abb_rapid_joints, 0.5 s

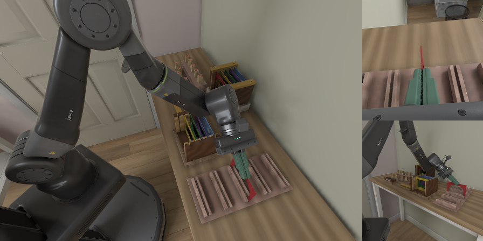R joints 40 49 89 -64 64 -47, 340 -506 97, -52 -62 -58, -76 65 0, 1. Torso joints 394. Camera 102 -472 576, 51 37 -78, 53 -84 -6
MoveAbsJ [39.8,49.3,89.1,-64.2,64.3,-47.1], vmax, fine, tool0;
g_MoveTo 0.8;
Set_torso [393.8];

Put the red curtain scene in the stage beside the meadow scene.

MoveAbsJ [39.6,46.3,88.2,-62.5,66.2,-50.8], vmax, fine, tool0;
g_MoveTo 0.0;
